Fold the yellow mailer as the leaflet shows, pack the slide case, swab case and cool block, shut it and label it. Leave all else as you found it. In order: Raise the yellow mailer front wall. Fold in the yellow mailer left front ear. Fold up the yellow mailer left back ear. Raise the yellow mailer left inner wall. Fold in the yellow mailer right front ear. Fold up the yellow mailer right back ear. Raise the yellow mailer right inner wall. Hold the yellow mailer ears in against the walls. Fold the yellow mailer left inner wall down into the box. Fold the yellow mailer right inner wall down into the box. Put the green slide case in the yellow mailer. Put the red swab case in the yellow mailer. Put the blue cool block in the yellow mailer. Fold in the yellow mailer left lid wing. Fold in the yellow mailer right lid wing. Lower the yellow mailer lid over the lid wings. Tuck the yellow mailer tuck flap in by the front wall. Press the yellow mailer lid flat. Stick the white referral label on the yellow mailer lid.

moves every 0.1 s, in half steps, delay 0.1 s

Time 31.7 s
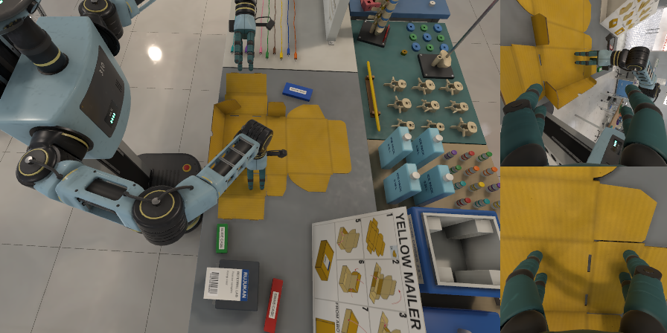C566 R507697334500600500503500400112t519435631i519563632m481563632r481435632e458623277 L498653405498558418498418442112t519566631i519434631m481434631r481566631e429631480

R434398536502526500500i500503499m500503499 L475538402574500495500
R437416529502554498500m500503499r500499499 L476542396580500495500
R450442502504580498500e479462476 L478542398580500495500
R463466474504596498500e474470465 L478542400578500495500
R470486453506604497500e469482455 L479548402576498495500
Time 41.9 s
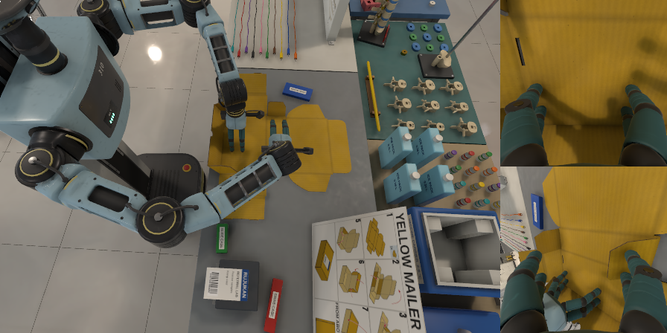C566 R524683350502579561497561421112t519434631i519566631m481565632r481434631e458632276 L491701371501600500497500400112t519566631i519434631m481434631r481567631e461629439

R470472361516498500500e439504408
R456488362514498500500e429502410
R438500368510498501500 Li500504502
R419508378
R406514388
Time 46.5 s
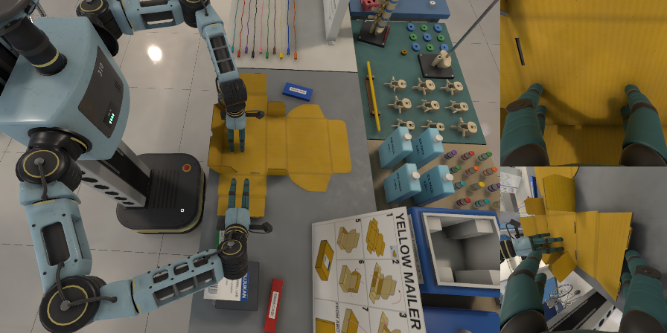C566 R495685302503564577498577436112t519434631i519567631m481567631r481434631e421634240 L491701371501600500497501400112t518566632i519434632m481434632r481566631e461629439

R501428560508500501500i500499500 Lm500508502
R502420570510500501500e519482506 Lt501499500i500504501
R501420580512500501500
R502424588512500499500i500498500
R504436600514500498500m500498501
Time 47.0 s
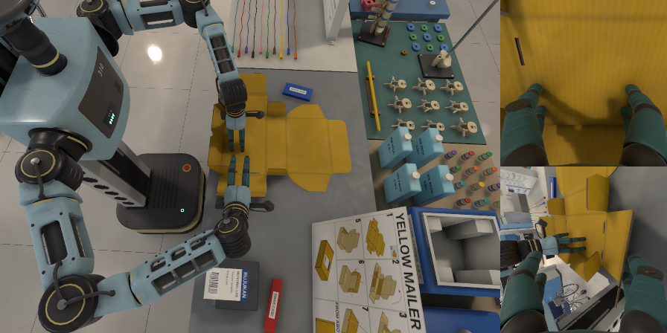C566 R495670316503560580498580440112t519434631i519568630m481568631r481434631e424631240 L491701371501600500497500400112t519566631i519434631m481434631r481566631e461629439

R502450608514500498500i500497501m500497501 Lm500508502r500496502
R503472614514500500500
R502486604512500501500
R501476542m500498500
R498460466502500500500
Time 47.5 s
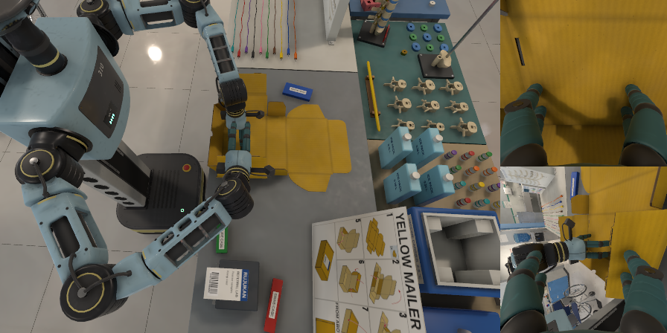C566 R496661337503554584498584446112t519434631i519564631m481565631r481434631e432631245 L491701371501600500497500400112t519566631i519434631m481434631r481566631e461629440

R495450402496500498500i500501500 Lt500498501
R494454376490500499500
R495470402i500501500m500501500 Lm500507503
R498486446494500501500
hold
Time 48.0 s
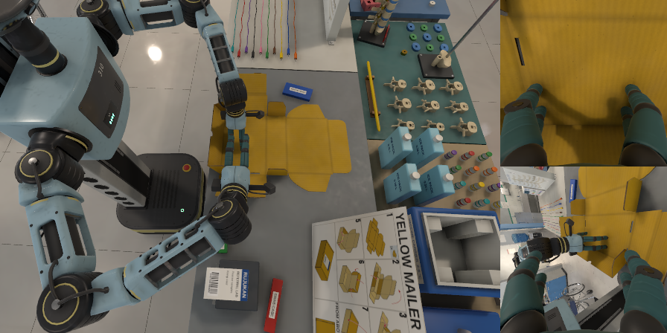C566 R495653319503556583499583444112t519434631i519566631m481565631r481434631e425628241 L491701371501600500497500400112t519566631i519434631m481434631r481566631e461629440

Lt499498501
hold
hold
R532522514470500501500t500512500i500488500m500488500r500512500e547482525 L496466502i500503502e500506502
R564542529442500503500e547482527 L496418502t500493500i500508500m500510501r500492500e497464508
R585556540420500503500t500511500i500489500m500488500r500512500e625460586 L500376504t500489500i500511500m500511500r500488500
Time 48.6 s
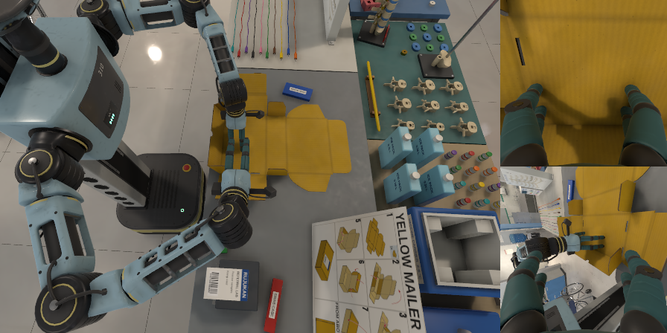C566 R495653318503558582498582442112t519434631i519566631m481566631r481434631e426628241 L491701371501600500497500400112t518566631i519434631m481434631r481566631e461630440

R590558544414500502500t500510499i500490499m500489499r500511499e629450610 L505362509t501490499i500509499m500507498r500491499
R588556544414500502500t500511500i500489500m500489500r500511500 L527380525500500504500t501490499i500509499m500507498r500491499
R585558540415502500500t500511500i500489500m500488500r500512500 L556410548501500510500t500489500i500510499m500508499r500491499
R583558539417502500500t500511500i500489500m500488500r500512500 L586446567502500514500t500488500i500510499m500510499r500490499
R577554537423502499500t500511500i500489500m500488500r500512500 L604474581500500514500t500488500i500511500m500511500r500489500
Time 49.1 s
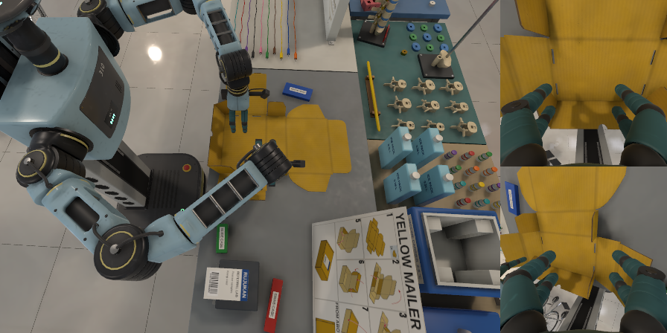C566 R514667325500594535497535406075t519455631i519546631m481546631r481454631e451619263 L495676374499600500497500400084t519550631i519449631m481450631r481551631e460619442

R554536528445502498500t500511500i500489500m500488500r500512500 L611492586500500514500t500489500i500512500m500512500r500488500
R526516517470500497500t500512500i500489500m500488500r500512500 L606498584501500512500t500488500i500512500m500512500r500488500
R507504505t500511500i500488500m500489500r500511500 L573500560501500508500t500488500i500512500m500512500r500488500
Rt500506500i500493500m500495500r500505500 Lt500493500i500512500m500512500r500488500
Rt500504500i500494500m500495500r500505500 L511500511502500500500t500495500i500505500m500505500r500495500
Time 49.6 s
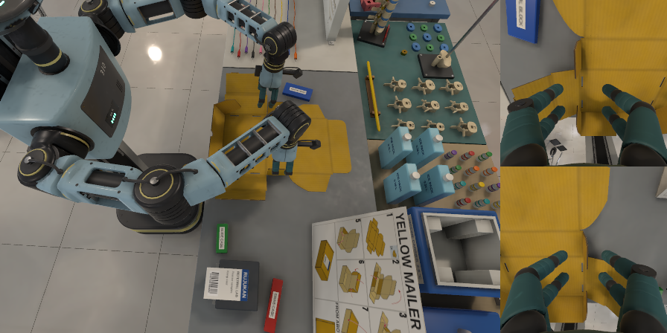C566 R525674330500600501497501400047t519470631i519533631m481531631r481469631e461617286 L515673390488599500497499400054t519534631i519464631m481464631r481536631e461620437

Rt500504499i500496499m500496499r500504499 Lt500497500i500505500m500505500r500495500
R498500500t500508498i500489497m500488497r500512497 Lt500493498i500510498m500510498r500490498
Rt500500499i500498500m500499500r500501500 Lt500481494i500528490m500528490r500472490
Rt500498500 Lt500494499i500508498m500508498r500492498
Rt500496501i500503501 Lt500505502i500494502m500494502r500506502
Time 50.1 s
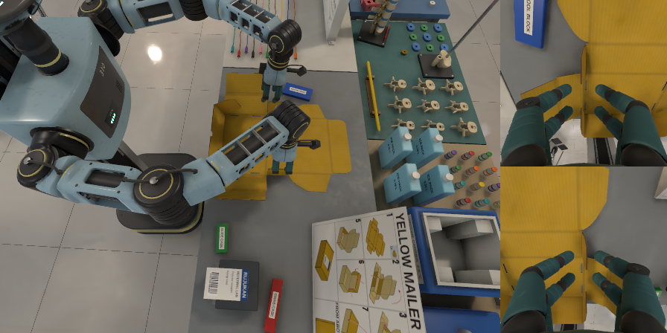C566 R525674330500600500497500400025t519480630i519521630m481520630r481480630e461617287 L518673392488599500497500400024t519520629i519480629m481480629r481520629e462620436

R496498498
Li500490503r500510503
hold
Lt500501500
hold
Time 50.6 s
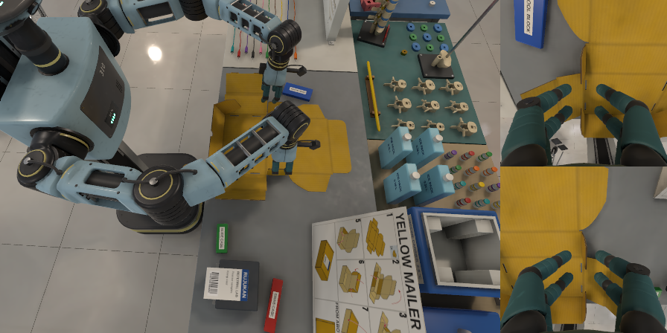C566 R525674330500600500497500400032t519476631i519524631m481524631r481476631e461617286 L518673392488599501497500400034t519525631i519475631m481475631r481525631e462620436

hold
R496530500
R494562501
R494588501
R494590501500502500500t500505500i500495500m500495500r500505500
R494564501
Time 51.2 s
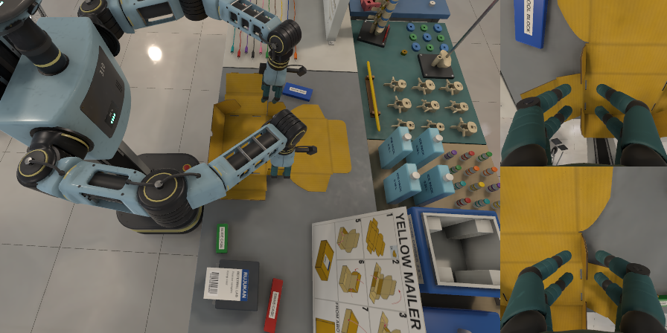C566 R525685330500600500497500400032t519476631i519524631m481524631r481476631e461621286 L518673392488599501497500400035t519526631i519475631m481475631r481525631e462620436

R496534500t500505500i500495500m500495500r500505500
Rt500505500i500495500m500495500r500505500
Rt500505500i500495500m500495500r500505500
Rt500505500i500495500m500495500r500505500
Rt500505500i500495500m500495500r500505500
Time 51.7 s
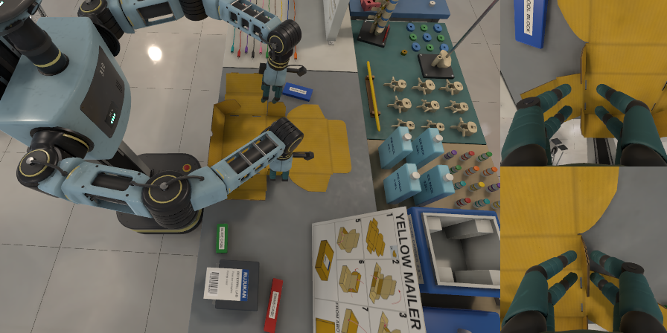C566 R524691330500600500496500400018t519483631i519517631m481517631r481483631e462624286 L518673392488599501497500400035t519526631i519475631m481475631r481525631e462620436

Rt500505500i500495500m500495500r500505500
Rt500505500i500495500m500495500r500505500
Rt500505500i500495500m500495500r500505500
Rt500505500i500495500m500495500r500505500
Rt500505500i500495500m500495500r500505500
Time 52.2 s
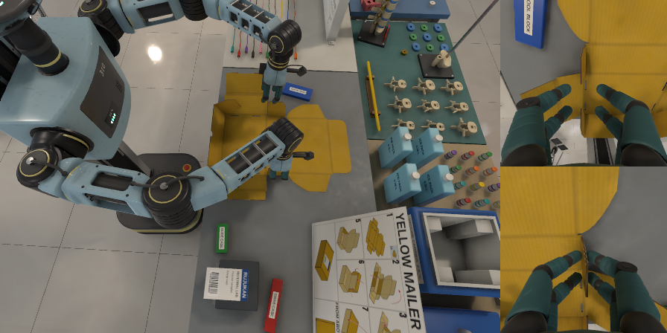C566 R524691330500600500496500400002t519491631i519510631m481510631r481490631e462624286 L518673392488599501497500400035t519526631i519475631m481475631r481525631e462620436

R496498500500500496500t500501500i500497500m500499500r500505500
R488494501500500482500t500505498i500493497m500492497r500507497
R478490503498500464500t500509495i500486492m500485492r500513493
R468486502498500448500t500513493i500480489m500480489r500518490
R458486503497500438500r500517490
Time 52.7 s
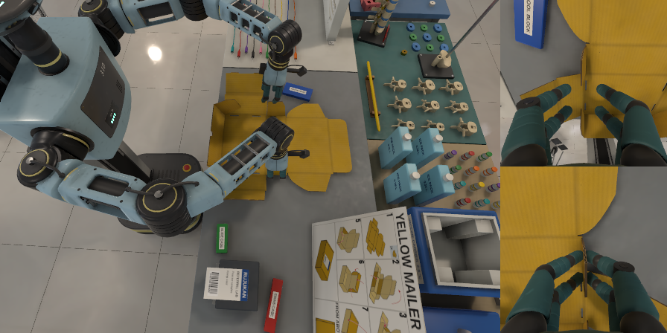C566 R523690330513599499496499400000t519493631i519508631m481508631r481494631e460623281 L518673392488599500497500400035t519526631i519475631m481475631r481525631e462620436

R452488504498500430500
R448494506497498426500t500511494
R449500508500498428500m500483491
R453504508500498434500 L498504500
R466502506501498454500 L494526501
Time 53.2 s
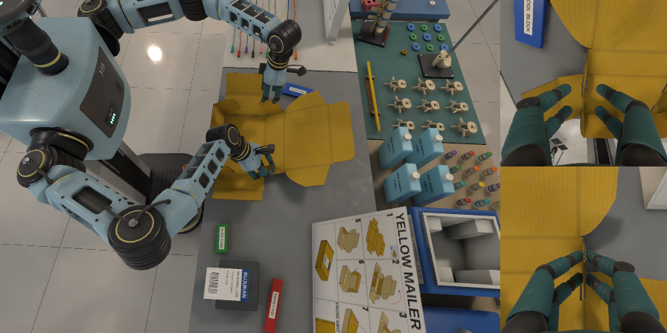C566 R515688330559581497496499400000t519494631i519508631m481507630r481493630e453618267 L518673392488599501497500400035t519526631i519475631m481475631r481525631e462620436

R480500504501498474500 L490554499
R492500503 L488574499
L486576502t500495500i500505500m500506500r500495500
L490554501
L492528501t500495500i500505500r500495500
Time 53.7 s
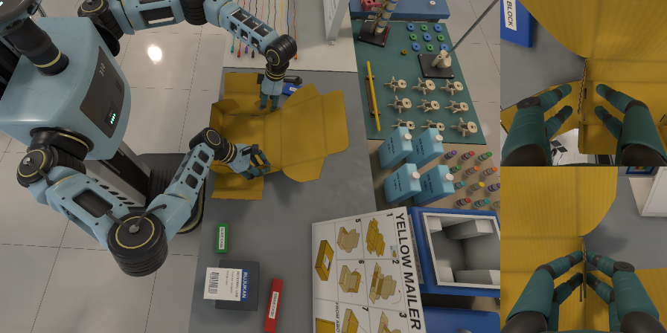C566 R512688331570571498497500400000t519494631i519507631m481507630r481493630e452620264 L517685392488599501497500400031t519523631i519477631m481477631r481523631e462625437

Lt500494500i500505500m500506500r500495500
Lt500495500i500505500m500506500r500495500
Lt500494500i500505500m500506500r500495500
Lt500494500i500505500m500506500r500495500
Lt500494500i500505500m500506500r500495500
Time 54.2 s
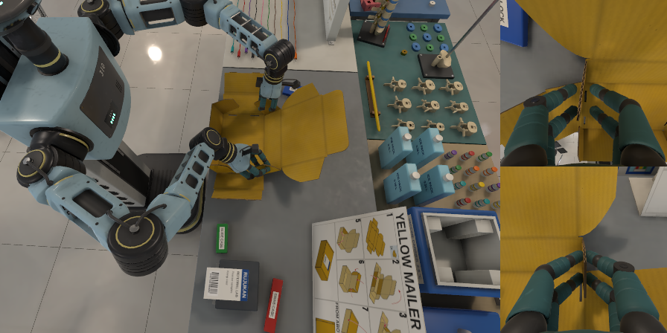C566 R512688331570571498497500400000t519494631i519507631m481507630r481493630e452620264 L516687392488599501497500400015t519515631i519484631m481485631r481516631e462627438

Ri500481489r500516492 Lt500494500i500505500m500506500r500495500
Lt500494500i500505500m500506500r500495500
Lt500494500i500505500m500506500r500495500
Lt500499500i500505500m500501500r500495500
Lt500500499i500505500r500495500
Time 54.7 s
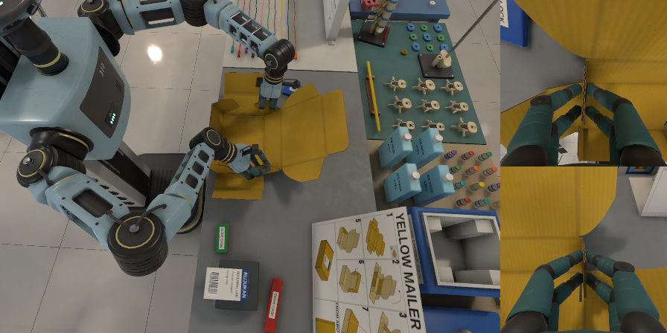C566 R512688331570571498497500400000t519494631i519507631m481507630r481493630e452620264 L516687392488599501497500400003t519509632i519490631m481491632r481510631e462627438

Lt500496499i500501500m500504499r500499500
Lt500491496i500507496m500512495r500493496
Lt500487494i500514492m500519491r500486492
Rt500509495i500485492m500488494r500512494 Lt500485493i500518490m500522488r500482490
R498498500t500503499i500495498m500496499r500504499
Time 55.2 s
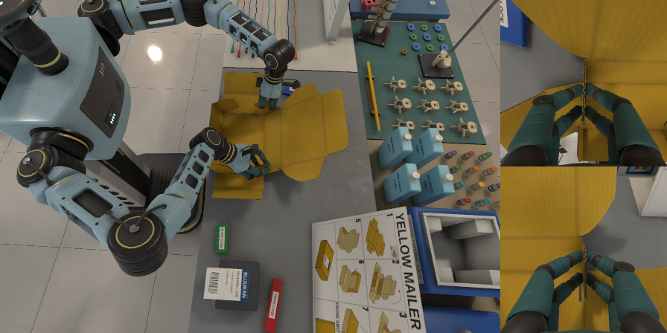C566 R512688331570571498497500400000t519494631i519507631m481507630r481493630e452620264 L516687392488599501497500400000t519507631i519493630m481492632r481506630e462627438

Rt500499500i500501500m500501500r500499500
Rt500497500i500503500m500503500r500497500
R498498500t500495500i500505500m500505500r500495500
Rt500482500i500517499m500518500r500482500
Rt500479500i500520499m500521500r500479500
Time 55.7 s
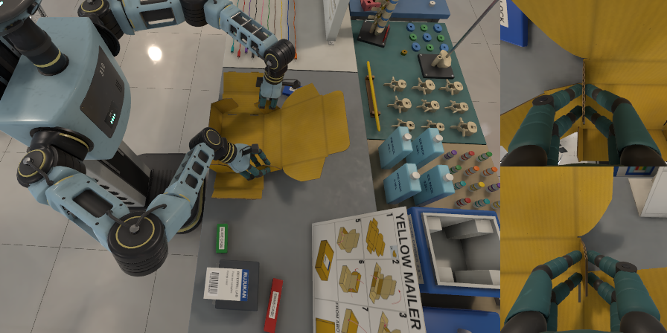C566 R512688331571571498497500400006t519489631i519511631m481511631r481489630e452620264 L516687392487599501497500400000t519507631i519493631m481493631r481506630e462627438

Rm500517500r500483500
Rt500492500i500509500r500491500
hold
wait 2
R496498500500500502500 L498500500500500496500
R486498500500500514500 L490500499500500482500
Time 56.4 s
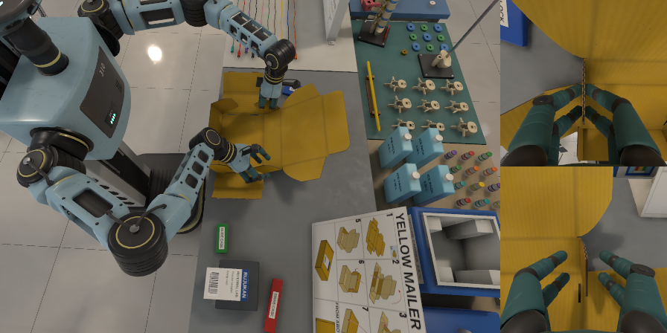C566 R512688331571571498497500400044t519470631i519530631m481530631r481471631e452620264 L516687392487599501497500400000t519507631i519493631m481493631r481506630e462627437

R474496499501500528500e496480496 L478502499498500466500
R464494498500500538500e496474500 L466504500498500452500
R460492499501500542500 L458508501497500442500
R460492501503500544500 L454514501496500434500
R460494499503500544500 L454520501496502430500
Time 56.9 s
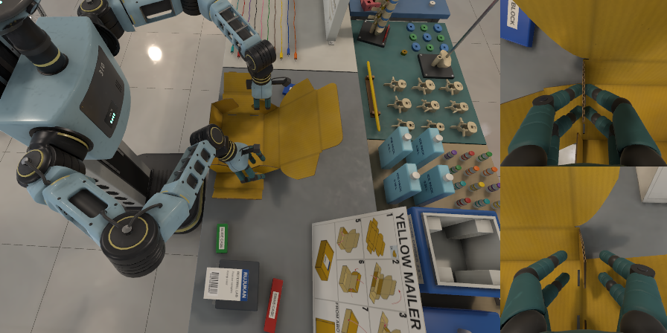C566 R507688330556583498497500400044t519470631i519530631m481530631r481471631e451617264 L513688392511599501497501400000t519507631i519493631m481493631r481506630e457624449

R460496499503500544500 L458524501494502432500
R460496499501500544500 L462528500495502438500e473516541
R462496498501500546500 L470526499496500450500i500518490m500519490e483520526
R464496500501500544500 L478522499498500462500e490518515
R474498499502500532500 L488516499497500476500
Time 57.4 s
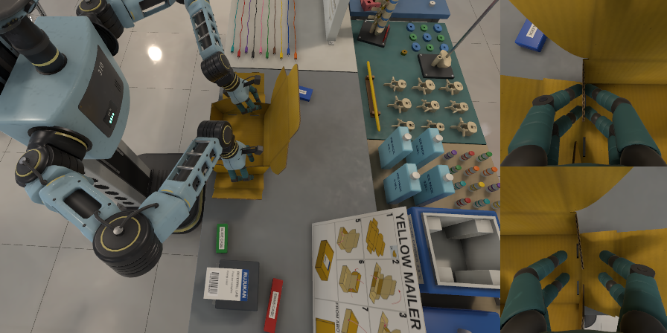C566 R499687330531595499497500400044t519470631i519530631m481530631r481471631e450615264 L506691392552586499497501400000t519506631i519493631m481493631r481507630e450626462

hold
hold
hold
hold
hold
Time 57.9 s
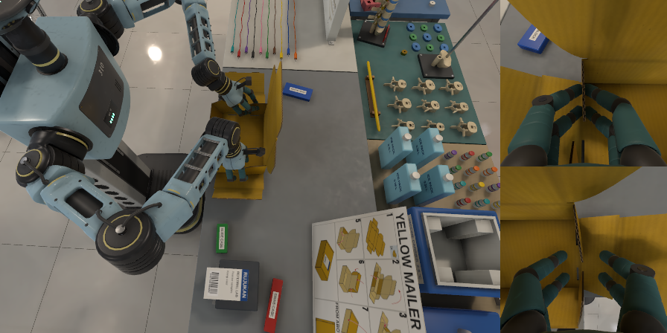C566 R494687330514599500497500400044t519470631i519530631m481530631r481471631e451615264 L504692392563578497497499400000t519506631i519493631m481493631r481507630e449627463

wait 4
R496510504501500512500 L496512502503500488500
R493522507501500522500 L490518501501500476500
R491530509502500532500 L490516501501500476500
R491530509502500532500t500505500i500495500m500495500r500504500
R493522509501500524500
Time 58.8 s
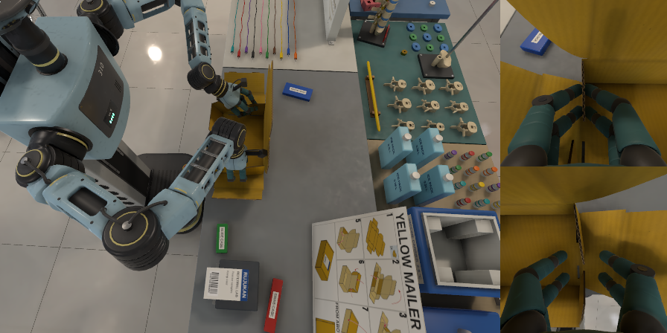C566 R494689330506600500497500400044t519470631i519530631m481530631r481471631e453617267 L503693392569572498497500400000t519506631i519493631m481493631r481507630e449630464

R495512507t500505500i500495500r500504500
Rt500505500i500495500m500495500r500504500
Rt500505500i500495500m500495500r500504500
Rt500505500i500495500r500504500
Rt500505500i500495500m500496500r500504500
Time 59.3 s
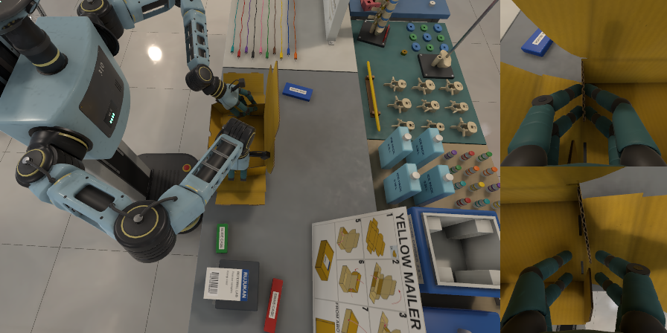C566 R492693332494600500497500400031t519476631i519524631m481525631r481475631e455619270 L503694392572569497497500400000t519506631i519492631m481493631r481507630e449630464

Rt500505500i500495500m500496500r500504500
Rt500505500i500495500m500496500r500504500
Rt500505500i500495500m500496500r500504500
Rt500505500i500495500m500496500r500504500 Li500520489
Rt500505500i500501500m500496500r500504500
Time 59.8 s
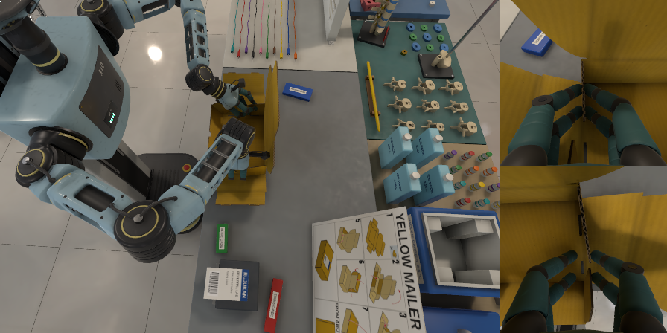C566 R492693332494600500497500400016t519485631i519517631m481518631r481481631e455619270 L503694392572569497497500400000t519506631i519492631m481493631r481507630e449630464

Rt500505500i500502500m500496500r500501500
Rt500505500m500496500r500498500
Rt500505500m500496500
Rt500505500m500495500
Rt500502499i500496499m500497499r500504499
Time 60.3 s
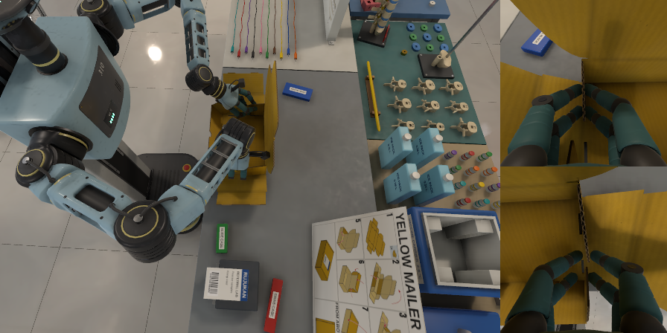C566 R492693332494600500497500400009t519492631i519517631m481513631r481483631e455619270 L503694392572569497497500400000t519506631i519492631m481493631r481507630e449630464

Rt500505497i500488496m500491496r500511497
Rt500509495i500481493m500485493r500518494
Rt500511495i500481492m500483492r500519493
R498500500500500498500t500510495i500484493m500488494r500513495 L502504502500500502500
R500500500500500480500 L506502501501500508500
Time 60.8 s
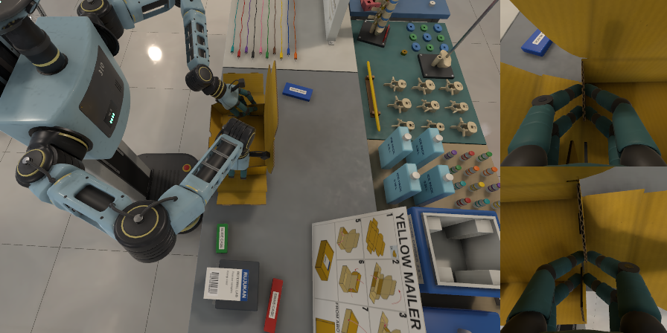C566 R492693332494600500497500400000t519496630i519511630m481505628r481491629e455619270 L503694392572569497497500400000t519506631i519492631m481493631r481507630e449630464

R500500498497500456500 L508500499501500512500
R502502496497500438500 L512498499502500514500
R502506496498500428500 L513498494502500514500
R502508496498500428500 L513500492
R504512496498500432500e493502489 L513504490
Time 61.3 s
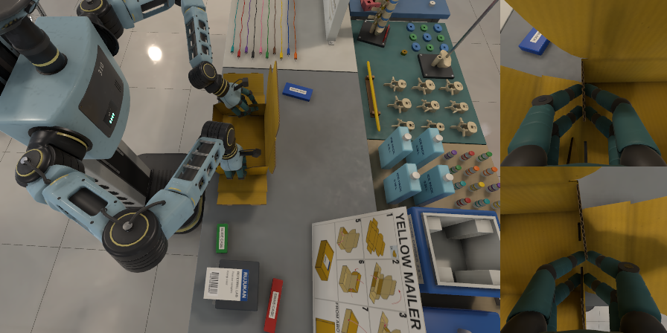C566 R493693331524597498496499400000t518497629i519511630m481505628r481491629e452617265 L504693391567574497497499400000t519506631i519492630m481493631r481507630e449629463

R502514498499498438500 L509506493502500500500
R502514498500498444500 L507508493502500496500
R500514498501500456500 L504508496501500492500
R500512498500500466500 L504508496501500492500
R500508498499500478500 L502508498
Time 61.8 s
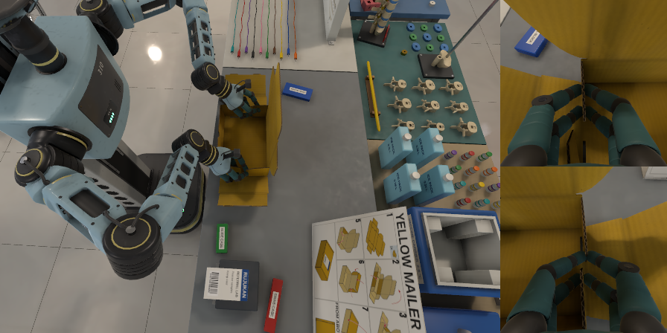C566 R495695330563578498497500400000t518497629i519511630m481505628r481491629e451620263 L505693390567574497497499400000t519506631i519492631m481493631r481507630e450629461

hold
Lt499488494m500518491
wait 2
Lt500491496i500516492m500514494r500487494
Lt500497499i500506498m500505498r500495498
Lt500501500i500499500m500499500r500501500
Lt500503500i500497500m500497500r500503500
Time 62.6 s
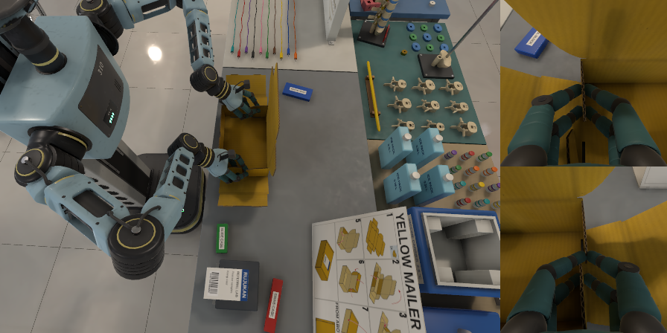C566 R495696330569573498497501400000t518497629i519511630m481505628r481491629e451621263 L505693389569572497497499400000t519506631i519492631m481493631r481507630e451629461

Lt500505500i500495500m500495500r500505500
Lt500514500i500487500m500487500r500513500
Lt500512500m500489500r500511500
Lt500508500i500494500m500492500r500507500
hold
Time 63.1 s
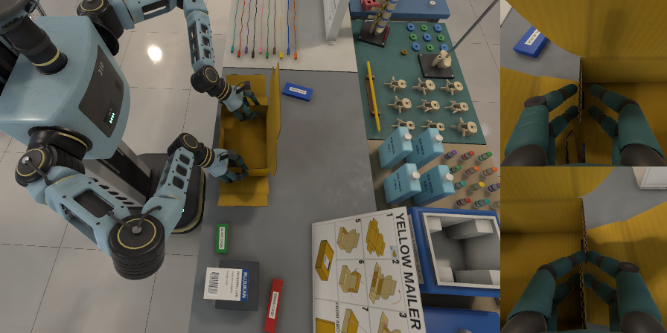C566 R495696330569572498497501400000t519497629i519511630m481505628r481491629e451621263 L506694389569572497497500400015t519515632i519484631m481485631r481515631e451630461

hold
L498496500500500502500t500506500i500495500m500494500r500506500
L491478507501498512500t500511500i500489500m500489500r500511500
L481456512501496524500
L475436511501496528500r500507500
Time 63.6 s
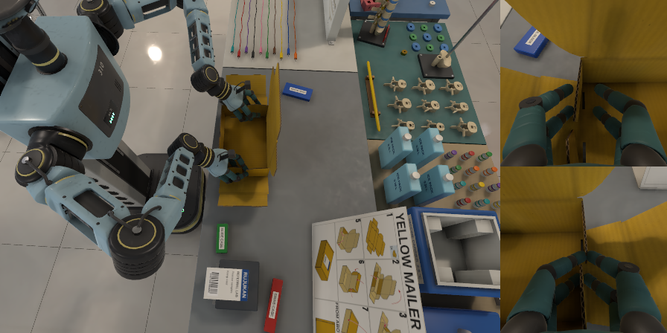C566 R495696330569572498497501400000t519497629i519511630m481505628r481491629e451621263 L505693390567574498497500400033t519525632i519476631m481476632r481524631e451629461

L475420509501496528500
L480390504501498524500e489440507
L488370501501500522500e488432503
Ri500484492m500490495r500512494 L494394499e492452501
Le498474496
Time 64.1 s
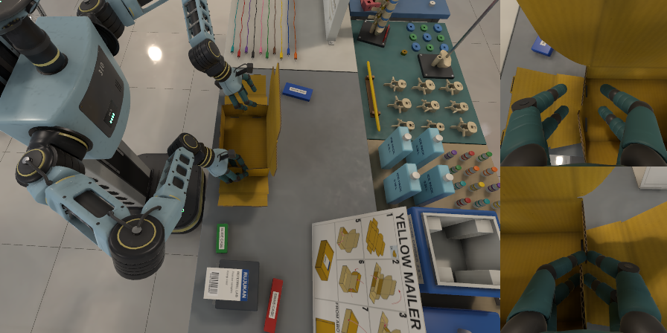C566 R495696330569572498497501400000t519497629i519511630m481505628r481491629e451622263 L501675391553585500499500400046t519531631i519469631m481469631r481531631e448618464

L498478500
hold
hold
L498498500
Le502510500
Le504528502
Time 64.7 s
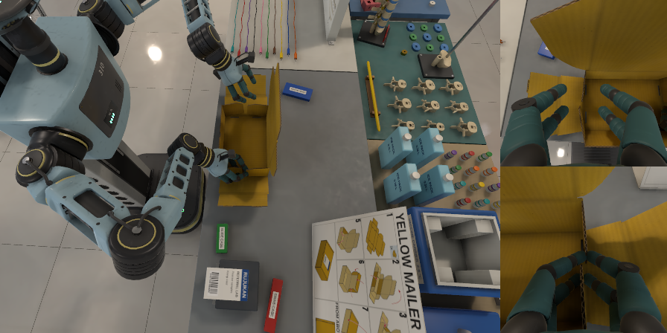C566 R495696330569572498497501400000t519497629i519511630m481506628r481492628e451622263 L501668391550586499499500400046t519531631i519469631m481469631r481531631e448615463

Le506546501
Le506556501
Le506554499
hold
hold
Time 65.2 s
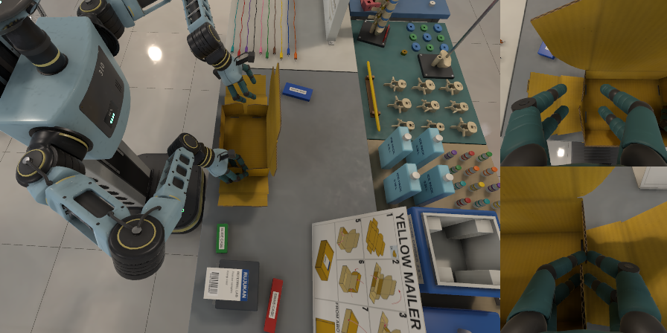C566 R495696330569572498497501400000t519497629i519511630m481506628r481492628e451622263 L501668391550587499499500400046t519531631i519469631m481469631r481531631e448623464

hold
hold
L501500508498500500500
L508504549492500501500
L513508599484500500500
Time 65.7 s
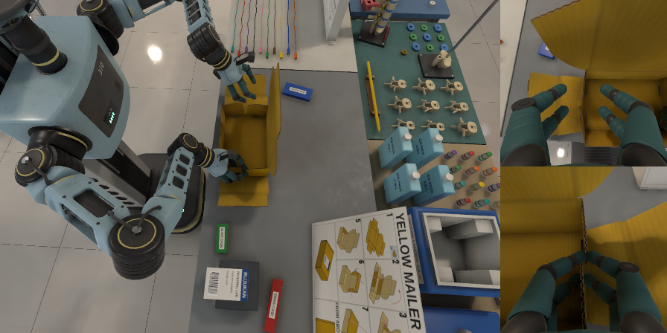C566 R495696330569572498497501400000t519497629i519511630m481506628r481492628e451621263 L501668391550587499499500400046t519531631i519469631m481469631r481531631e448625464

L518510637478500501500
R500504500 L519512651476500499500
L522512653474500499500
L521516649472500499500
L519534627460500501500
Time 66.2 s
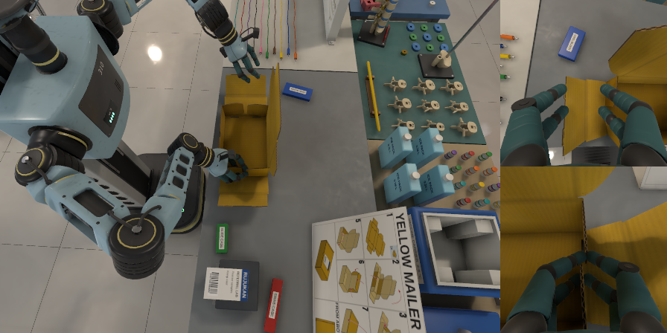C566 R495696330569572498497501400000t519497629i519511630m481506628r481492628e451621263 L505670416550586486498485401046t519531631i519469631m481469631r481531631e427628482

L513558599446500502500
L507584562430500502500
L504596536428498500500
L504592514457496497500
L503576492492496497500
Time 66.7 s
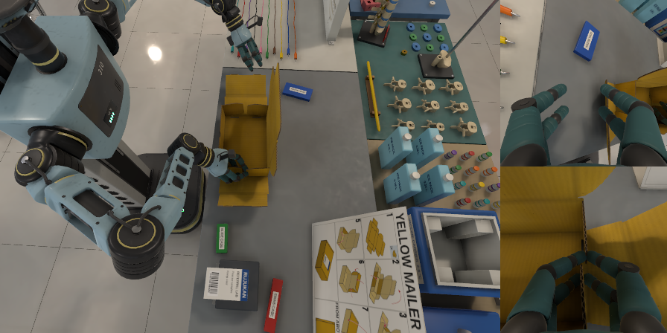C566 R495696330569572498497501400000t519497629i519511630m481506628r481492628e451621263 L507681434547577456498452413046t519531631i519469631m481469631r481531631e410630488

L499548440496498498500
L496520396480500500500
L494498392460500501500
L494486416450500502500
L495478440446500500500
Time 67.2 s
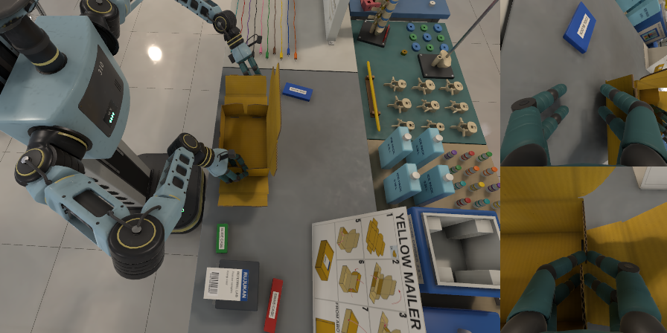C566 R495696330569572498497501400000t519497629i519511630m481506628r481492628e451621263 L507692423549565442499434425046t519531631i519469631m481469631r481531631e414634486

L498474446446500500500
L498470434454500499500e515522492
L498466414466500500500
L498470398482500500500r500502501
L496480394500500500500r500503501
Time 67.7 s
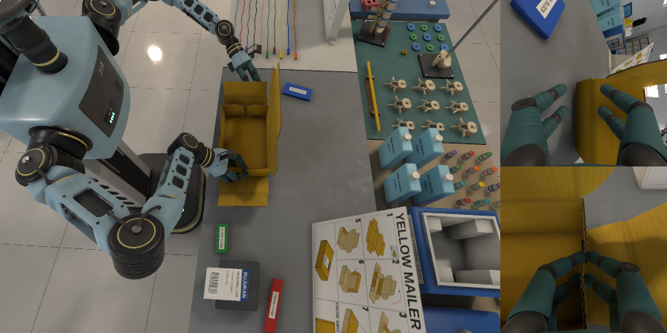C566 R495696330569572498497501400000t519497629i519511630m481506628r481492628e451622263 L507687408549542423499412452046t519531631i519469631m481469631r481529631e417639485

L494492412522500499500
L493498438542502499500e568424476
L496502462554502498500r500503500
L499508472568500498500
L503512475580498497500
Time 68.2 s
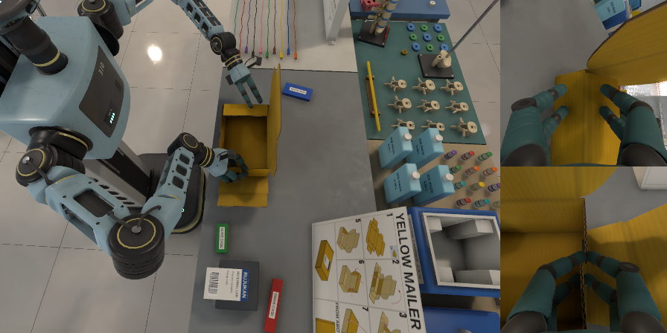C566 R495696330569572498497501400000t519497629i519511630m481506628r481492628e451622263 L506685392548550428499418442046t519531631i519469631m481469631r481532631e428630481

L506516479578496495500r500499500
L506518483570494494500
Ri499483492m499490496r499511495 L505520487556496496500r500497500
L503520490544498497500e550480448
L501514494528498499500r500496500
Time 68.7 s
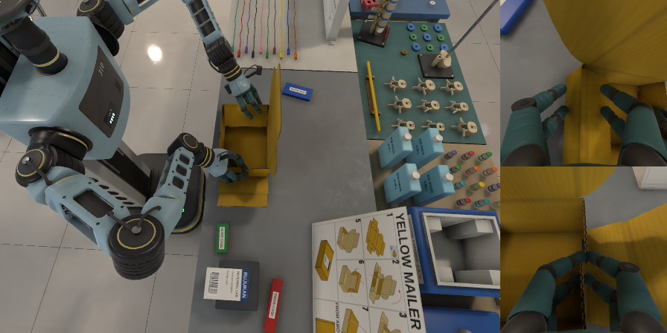C566 R495696330569572498497501400000t519497629i519511630m481506628r481492628e451622263 L506689388549579464498459409046t519531631i519469631m481469631r481534631e442622470

hold
hold
hold
Lr500497501
hold
